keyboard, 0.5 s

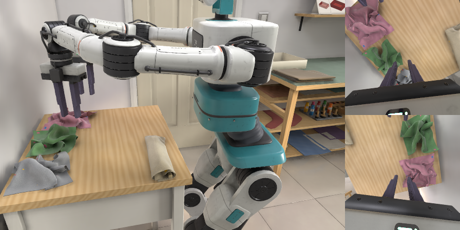R -346 335 970, 0 100 -6, -99 1 17, 34. L -337 343 769, 0 100 0, 98 0 -21, 38. Base. Camera 1270, 0 41 91, 100 0 0

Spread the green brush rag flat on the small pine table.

R> f2 s7 e16 l1 L> f13 s6 e19 x5
